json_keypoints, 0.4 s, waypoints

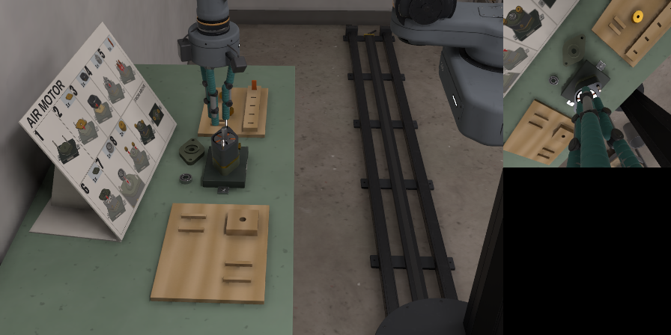R 607 -40 123, 1 -1 -100, -17 -98 1, 20. Base. Camera 457 1156 874, 5 -80 -60, -100 -5 -2
{"arm": {"points": [605.9, -39.2, 243.5, 610.5, -20.5, 123.3, 603.5, -60.0, 123.6]}, "base": [0.0, 0.0, 0.000]}

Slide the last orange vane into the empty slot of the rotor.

{"arm": {"points": [587.8, -135.5, 237.0, 599.5, -119.7, 116.9, 576.8, -152.7, 117.0]}}
